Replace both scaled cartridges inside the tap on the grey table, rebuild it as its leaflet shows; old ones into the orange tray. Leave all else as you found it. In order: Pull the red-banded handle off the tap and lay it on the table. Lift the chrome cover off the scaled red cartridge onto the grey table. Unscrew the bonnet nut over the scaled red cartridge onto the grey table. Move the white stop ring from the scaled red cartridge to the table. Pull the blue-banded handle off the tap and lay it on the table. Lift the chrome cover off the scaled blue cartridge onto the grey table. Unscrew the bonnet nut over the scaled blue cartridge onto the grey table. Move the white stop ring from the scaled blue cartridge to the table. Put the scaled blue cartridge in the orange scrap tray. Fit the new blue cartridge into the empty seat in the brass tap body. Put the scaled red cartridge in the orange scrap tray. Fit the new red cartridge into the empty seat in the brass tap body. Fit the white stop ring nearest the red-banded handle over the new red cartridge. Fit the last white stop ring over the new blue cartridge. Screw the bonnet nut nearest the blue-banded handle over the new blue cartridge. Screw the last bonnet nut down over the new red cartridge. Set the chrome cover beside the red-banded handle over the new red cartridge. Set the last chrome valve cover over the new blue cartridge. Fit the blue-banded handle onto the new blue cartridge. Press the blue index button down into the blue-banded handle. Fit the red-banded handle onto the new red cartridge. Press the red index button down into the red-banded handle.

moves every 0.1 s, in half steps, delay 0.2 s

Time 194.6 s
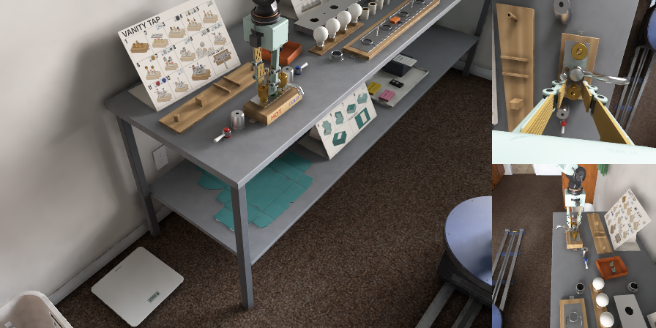C544 R506733592499600500574500433042e602582573

R501500477
R532498509
R542498536
R528498540
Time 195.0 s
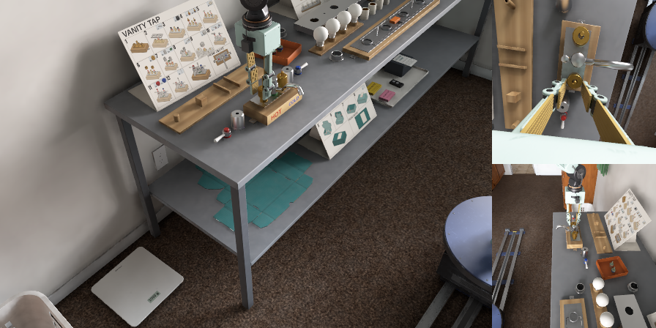C544 R502734586501600500574499433042e599585569

R499500523
R468500491
R458502464
R474500462
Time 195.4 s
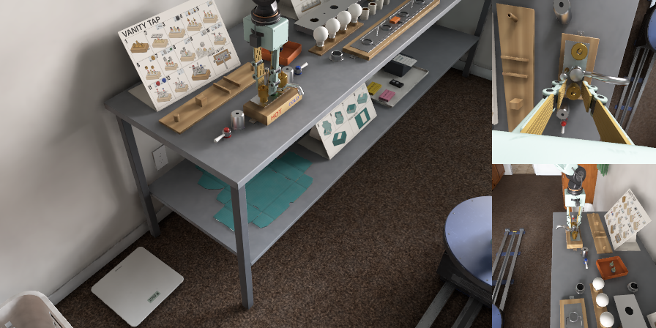C544 R506733592499600500574500433042e602582573

R501500477
R532498509
R542500536
R528500540
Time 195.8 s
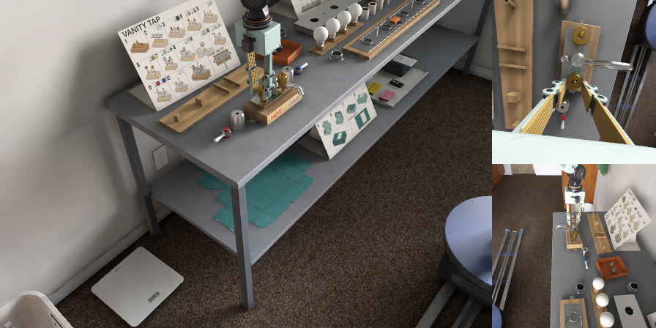C544 R502734586501600500574500433042e599585569

R499500523
R469500488
R458500462
R472500460
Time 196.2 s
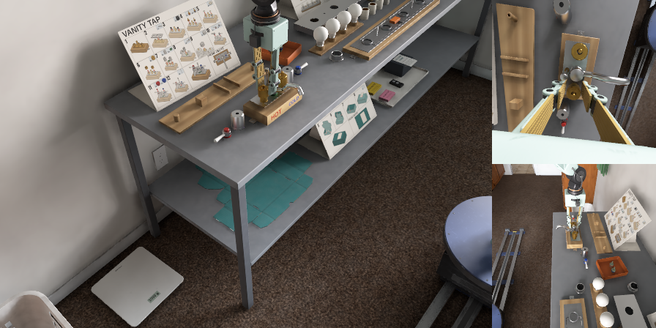C544 R506733592499600500574500433042e602582573

R504500478
R533498511
R544500535
R528500538
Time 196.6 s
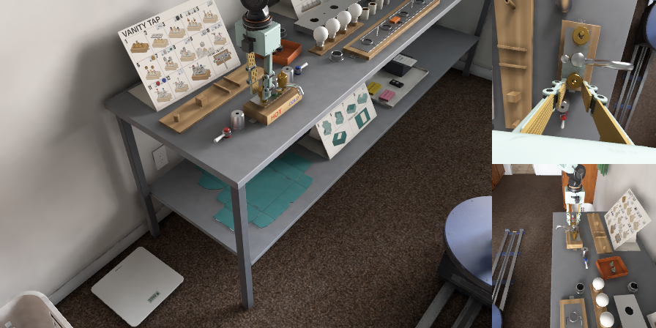C544 R501734586500600500574500433042e599585569

R499500523
R468500491
R458500464
R474500462
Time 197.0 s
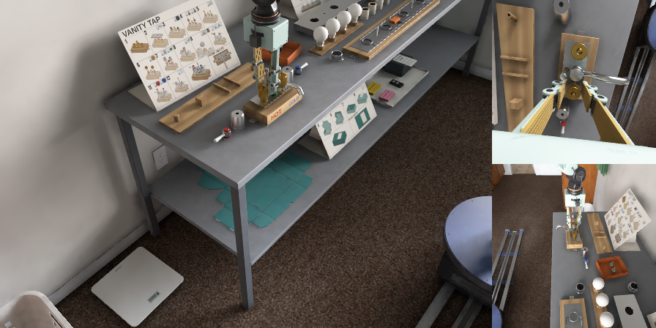C544 R506733592499600500574500433042e602582573

R504500478
R532500509
R542500536
R528500538
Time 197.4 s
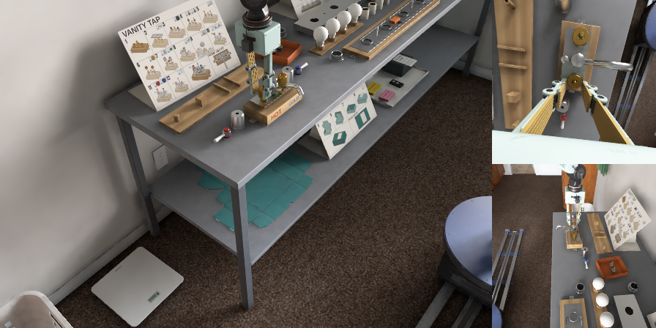C544 R502733586501600500574500433042e599585569

R499500523
R468500491
R458500464
R472500460
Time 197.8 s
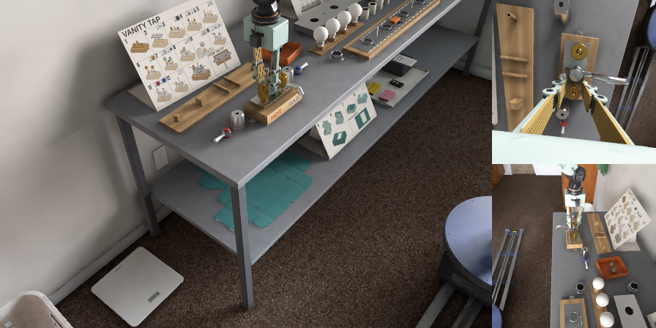C544 R506733592499600500574501433041e602582573

R501500477
R532500509
R544500535
R528500540
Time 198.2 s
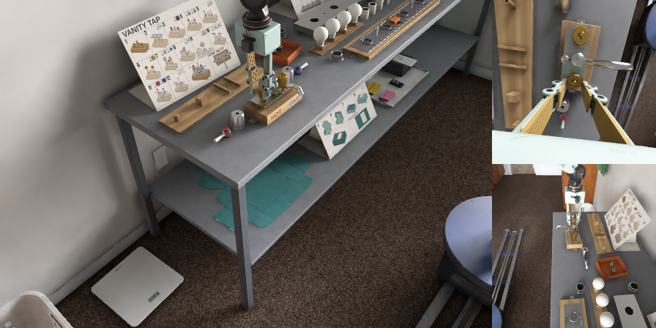C544 R501734586501600500574500433042e599585569

R499500523
R468500491
R458500462
R472500462
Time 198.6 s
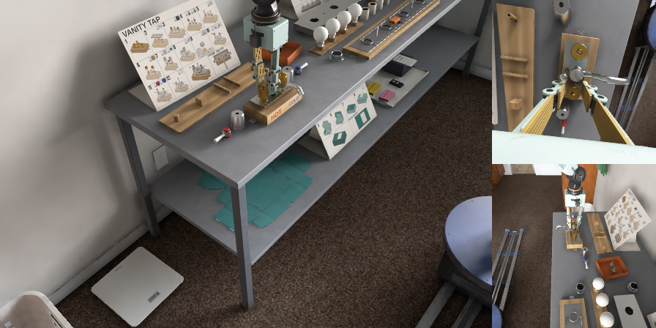C544 R506733592499600500574500433042e602582573

R501500477
R533500511
R546500535
R538498529
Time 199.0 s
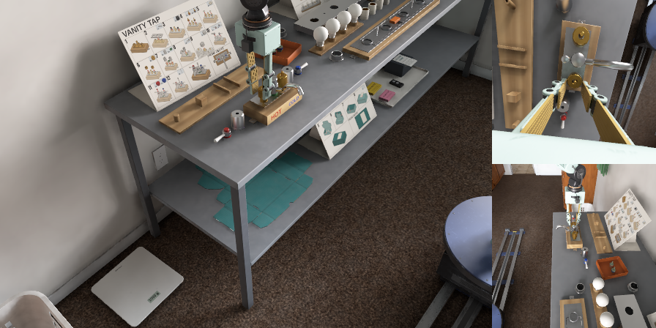C544 R501734586501600500574500433042e599585569

R519500509
hold
hold
R495500504
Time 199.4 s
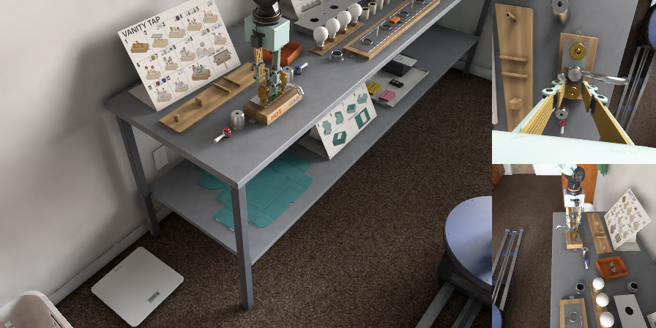C544 R507733592498600500574501433042e603580572

R484500509
R466500489
R458502464
R472500460
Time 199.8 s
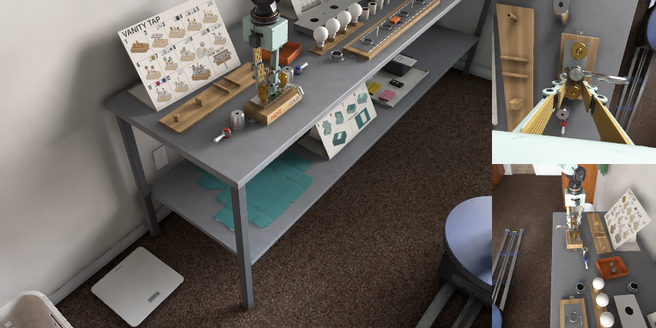C544 R506733592500600500574500433042e601582573

R501500477
R532500509
R542500536
R530500539
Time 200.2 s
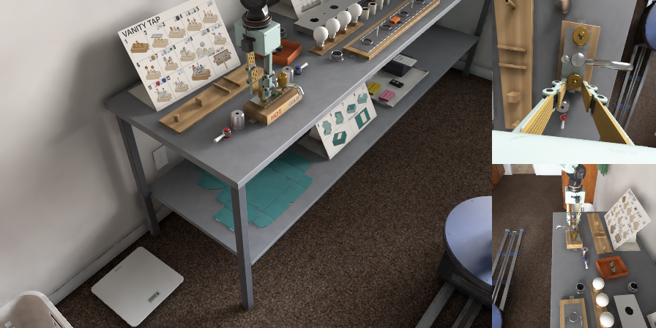C544 R502733586501600500574499433042e599585569

R499500523
R468500491
R458500464
R472500460
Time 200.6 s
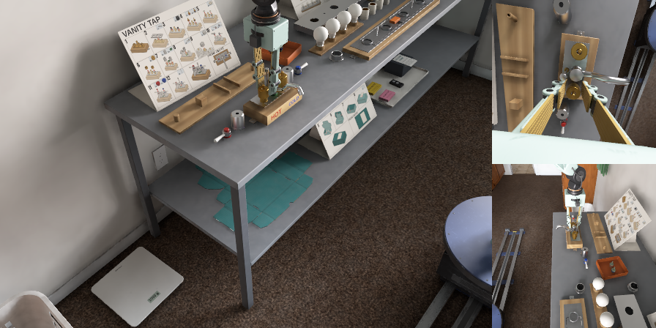C544 R506733592499600500574500433042e602582573

R501500477
R532500509
R542500538
R528498540
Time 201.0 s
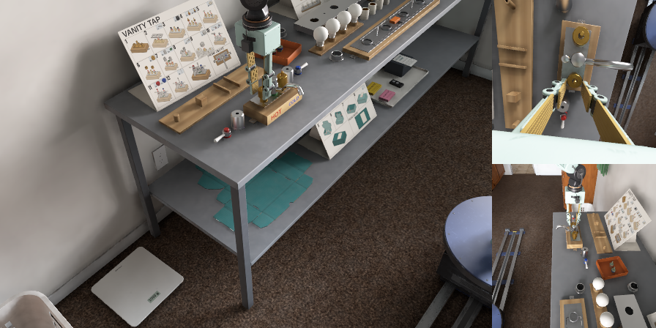C544 R501734586501600500574499433042e599585569

R500498523
R467500489
R458502462
R472502460
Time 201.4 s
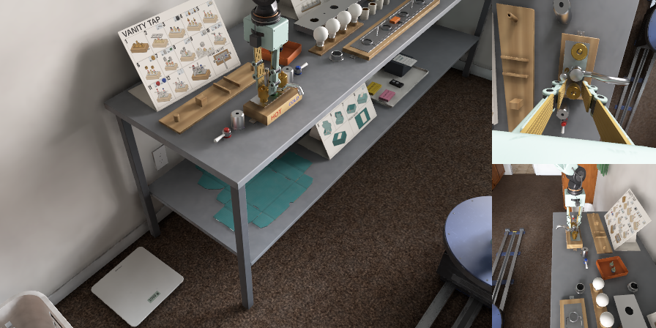C544 R506733592499600500574500433042e602582573

R501500477
R532498509
R542498536
R531500541
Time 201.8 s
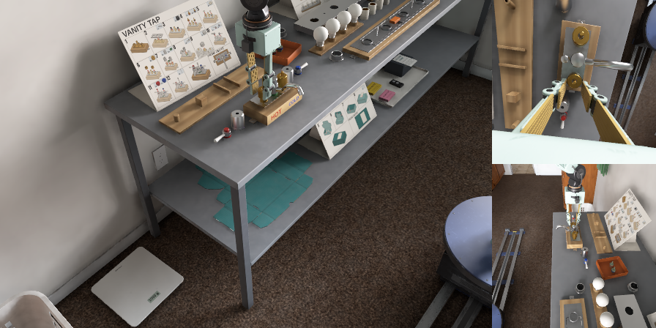C544 R501734586501600500575500433042e599585569

R501502525
R470502490
R458500462
R472500460
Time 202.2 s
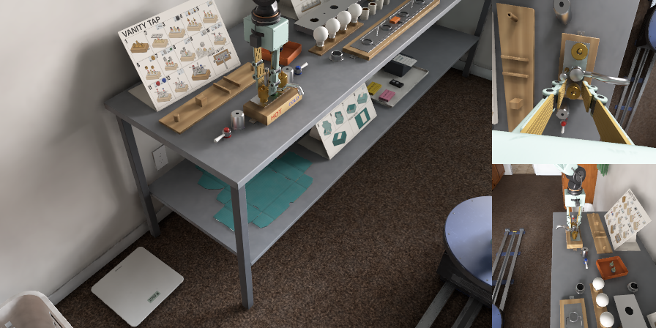C544 R506733592499600500575501433042e602582573

R499500475
R519500501
R522498519499494502500
R518500520499468498500
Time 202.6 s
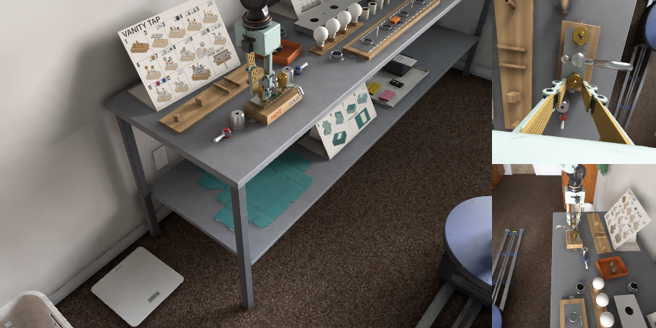C544 R501734586501600500575499433042e599586569

R506500513499440498488
R499502504499446498500
R499500502500474500500
R500500500500514500500
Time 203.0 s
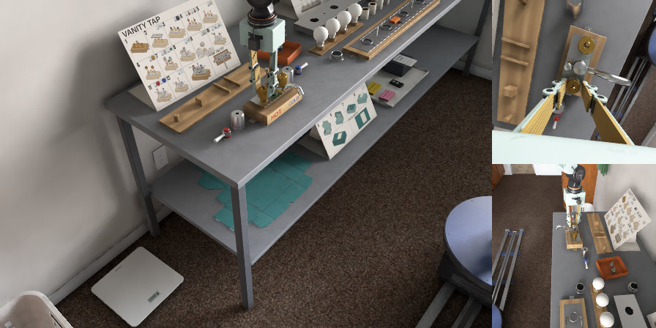C544 R504733589500600500588500452041e601583571

R500500500500544500500
R500500500500556500500
R500500500500556500500
R500500500500548500500
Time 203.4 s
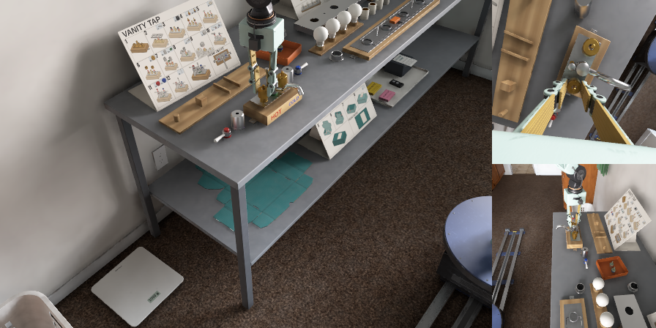C544 R504733589500600500586500449037e600584571

R500500500500542500500
R500500500500530500500
R500500500500516500490
hold
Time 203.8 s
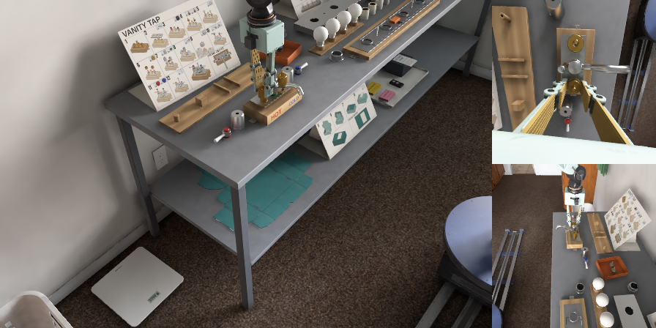C544 R504734589500600500565500424037e600584571

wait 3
R500500500500502500510
R500500500500502500508
hold
hold
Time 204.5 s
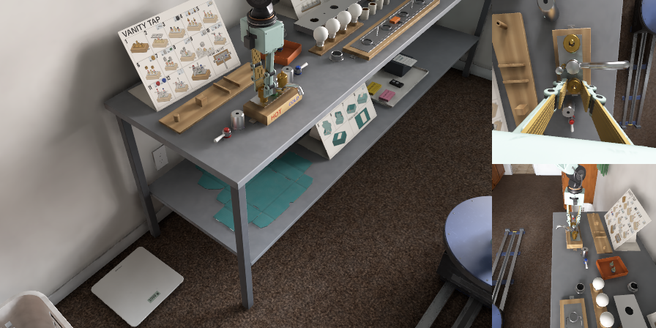C544 R504734589500600500561500421036e600584571

hold
hold
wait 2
R500482500
R500460500
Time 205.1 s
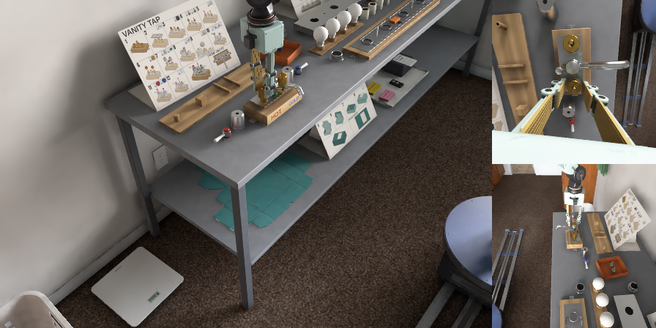C544 R504734589500600500560500420045e600584571

R500434500
R497428497500500500516
R479438485499498498500
R458460471501494498500
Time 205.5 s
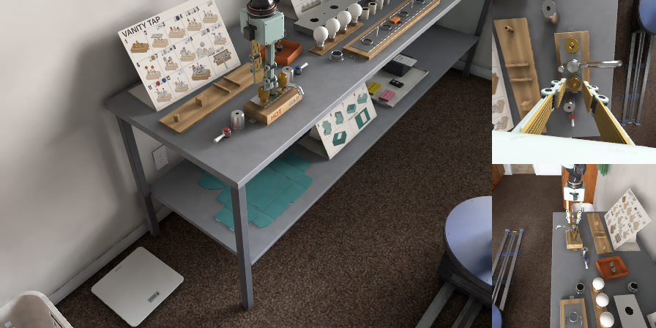C544 R504724589499600500560500420045e603580571

R435488457501490498500
R423506445500488500500
R422532446500486500500
R432556453500486500500
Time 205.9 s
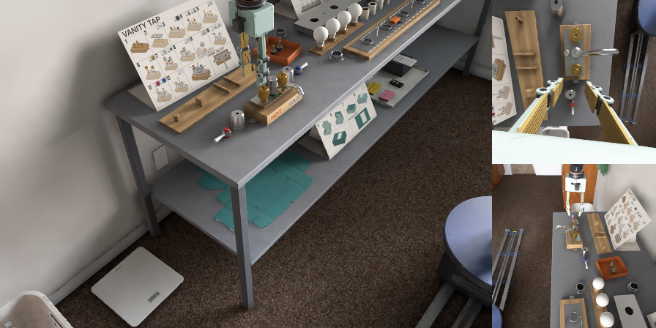C544 R494716582500600500564500423061e601581567

R452574466499486502500
R472580481499488504500
R487564491499490504500
R494544495499492504500
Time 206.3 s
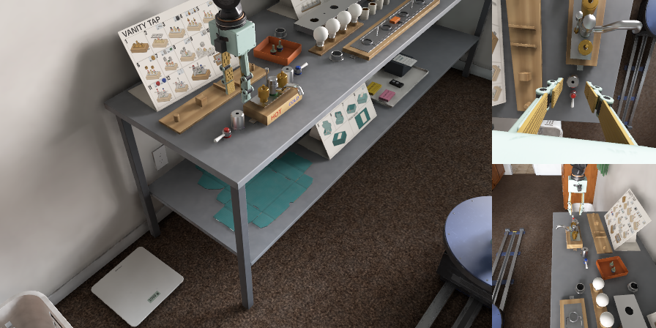C544 R482728574502600500571499430061e591599562

R498522499
R500508500501498502500
hold
hold
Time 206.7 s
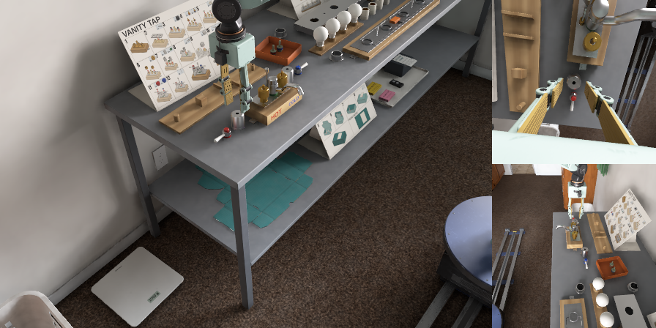C544 R481736573500600500574500433061e588605562

R500514500
R498530501
R499544502
R501548502
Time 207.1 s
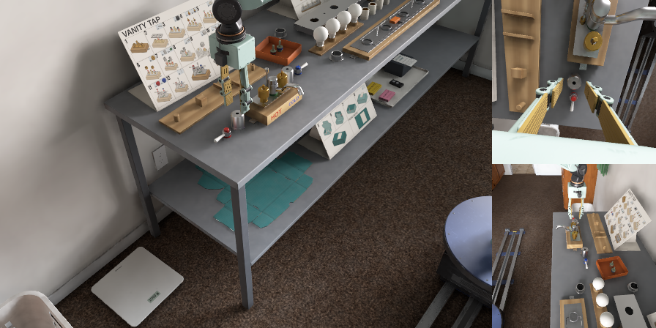C544 R481737573500600500575500433061e588605561

R500538500
R499526498
hold
R500504500
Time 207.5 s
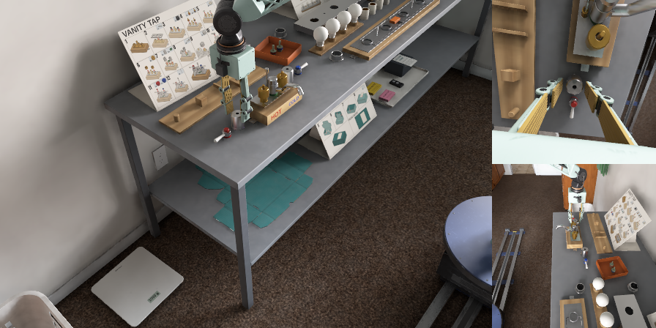C544 R481746573500600500574500433061e586611562

hold
R500500500500500500479
hold
hold
hold
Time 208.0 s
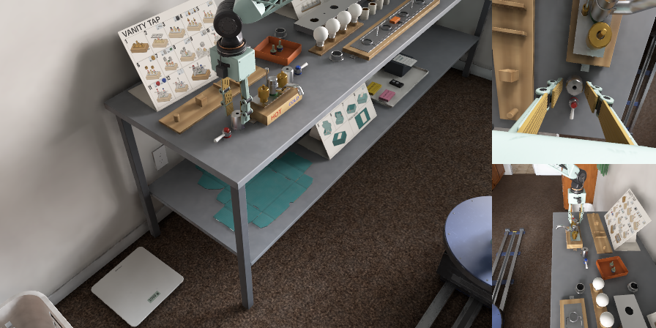C544 R481747573500600500574500433061e586611562

hold
hold
R500500500500500500493
R500500500500500500504
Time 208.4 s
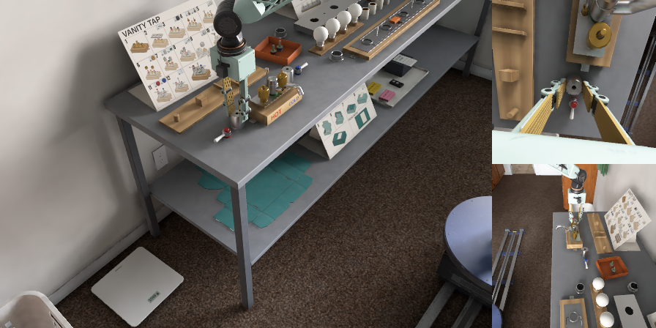C544 R481747573500600500574500433045e586611562

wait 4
R500480500
R500458500
R500426500
R501408502
R506394505
R512396507
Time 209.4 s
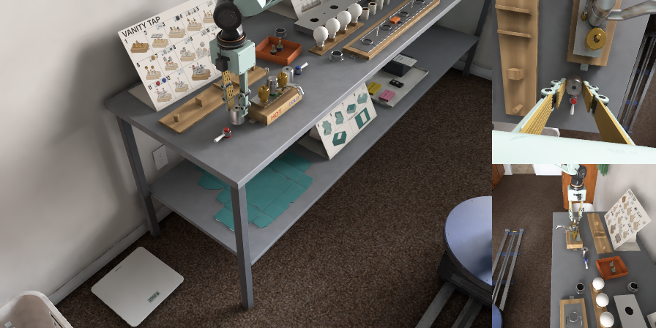C544 R480739573499600500574501433045e588606561

R525402515
R539408526
R556428540
R571452550
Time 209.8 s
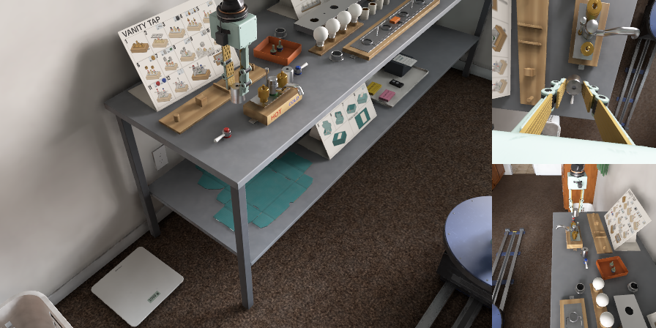C544 R483717575499600501575501433045e594592562

R578482554
R575504551
R550536535
R523558516
